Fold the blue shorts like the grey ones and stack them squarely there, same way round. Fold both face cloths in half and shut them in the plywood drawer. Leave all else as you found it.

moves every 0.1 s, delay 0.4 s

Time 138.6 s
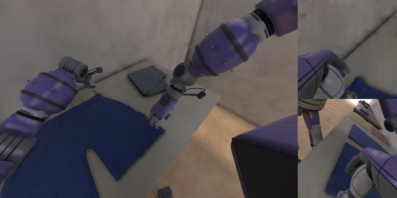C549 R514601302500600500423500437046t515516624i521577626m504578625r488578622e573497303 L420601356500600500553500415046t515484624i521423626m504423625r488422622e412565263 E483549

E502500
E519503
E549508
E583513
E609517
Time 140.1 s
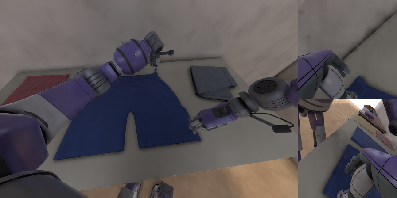C555 R554600281500600500400500490046t515516624i521577626m504578625r488578622e603497246 L512600381500600500492500400046t515484624i521423626m504423625r488422622e451563310 E520554

R501500500
R503499501501502500500
R507497502502504500500
R512496502503507500500e503493489
R517494503504510500500e504490485
R521493504506513500500e506490479
R527491504507516500500e508490473
R531491503508519500500e508490469
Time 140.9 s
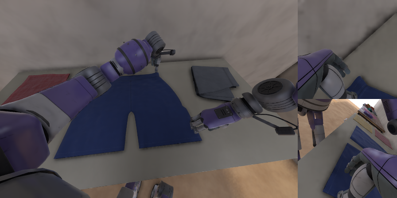C555 R556599281500600501400500493046t515516624i521577626m504578625r488578622e604496244 L513600381500600500491500400046t515484624i521423626m504423625r488422622e451563311 E520554

R535490503509521500500e509491465
R538491500509523500500e509494462
R542492497509526500500e509496457
R542495492508527499500e508501456
R542499487507528499500e507504454
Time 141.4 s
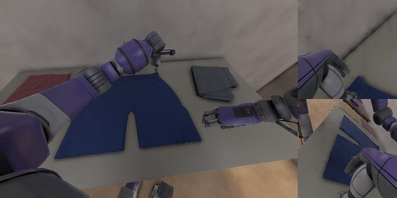C555 R568595283501599512402499519046t515516624i521577626m504578625r488578622e607491232 L513600381500600500491500400046t515484624i521423626m504423625r488422622e451563311 E520554

R538504482505529500500e507511453
R534510479502528501500e507518454
R528515477500527502500e506523456
R521520478498523501500
R515524481496519501500
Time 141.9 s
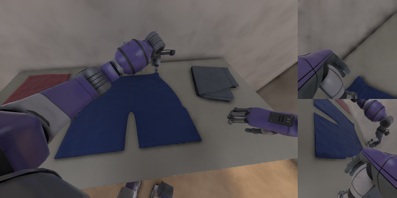C555 R591592280512596525424493564046t515516624i521577626m504578625r488578622e612492205 L513600381500600500491500400046t515484624i521423626m504423625r488422622e451563311 E520554

R509524488495513500500e505541472
R503525494494508500500e505547479
R494524501493501500500e505548489
R488521507492495500500e505546499 Le499497501
R479518511491489501500e505544508
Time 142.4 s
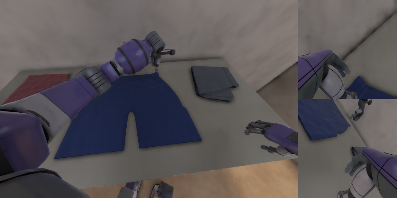C555 R603600270518597518454492588046t515516624i521577626m504578625r488578622e614504188 L513600381500600500491500400046t515484624i521423626m504423625r488422622e451563311 E520554

R471514514492484503500e505541516
R465510514493480504500e503537522
R460503516494476504500e503531528
R458499514495473504500e502526532
R460494513496472504500e501520534
